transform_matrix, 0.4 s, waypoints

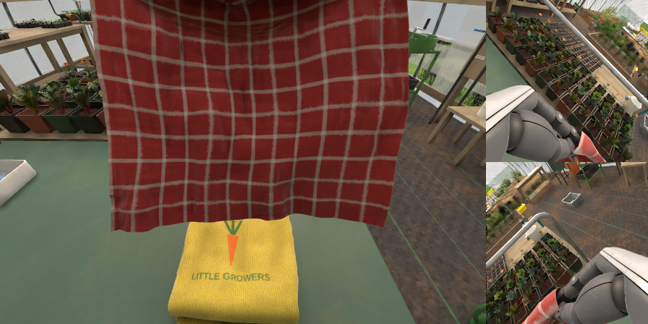R 484 -153 481, 53 77 -35, 64 -64 -42, 0, tips 14 41 125, 21 48 125, 5 47 124. L 481 159 480, 54 -76 -35, -64 -64 42, 0, tips 11 -45 124, 22 -47 125, 2 -50 125. Base. Head 0 40. Camera 206 0 451, 77 0 -64, 0 -100 0
right matrix: 0.548 0.644 0.533 0.484 0.000 -0.637 0.771 -0.153 0.836 -0.423 -0.350 0.481; gripper: 0.000; thumb: 0.014 0.041 0.125; index: 0.021 0.048 0.125; middle: 0.005 0.047 0.124
left matrix: 0.544 -0.639 0.544 0.481 0.007 -0.644 -0.765 0.159 0.839 0.420 -0.346 0.480; gripper: 0.000; thumb: 0.011 -0.045 0.124; index: 0.022 -0.047 0.125; middle: 0.002 -0.050 0.125
base: 0.000 0.000 0.000
head: 0.000 0.699

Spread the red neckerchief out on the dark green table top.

right matrix: 0.575 0.632 0.520 0.459 0.000 -0.636 0.772 -0.152 0.818 -0.444 -0.365 0.492; thumb: 0.019 0.075 0.108; index: 0.018 0.026 0.113; middle: 0.005 0.038 0.119
left matrix: 0.572 -0.623 0.533 0.457 0.002 -0.649 -0.761 0.161 0.820 0.436 -0.371 0.491; thumb: 0.019 -0.076 0.108; index: 0.018 -0.027 0.114; middle: 0.005 -0.039 0.119
